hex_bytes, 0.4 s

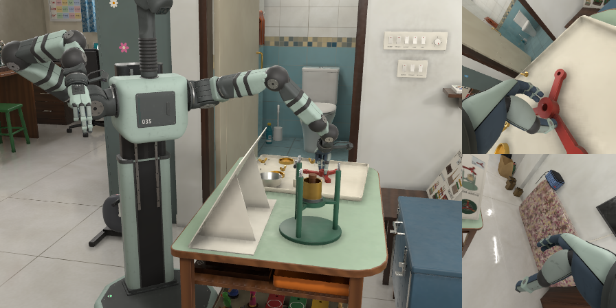R -409 336 1393, 1 100 -1, 32 -1 -95, 74, tips 13 -4 105, 20 83 105, 5 83 105, -8 34 55. L 369 647 1929, -1 100 -1, 5 -1 -100, 47, tips 13 -9 104, 20 -69 105, 5 -69 106, -8 -34 55. Base. Camera 678, 0 29 96, 100 0 0

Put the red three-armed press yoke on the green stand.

8008008008008008001448008008008008008008008008008008008008037FC8018008008009958017A280180085E80080086A801800800800800800800
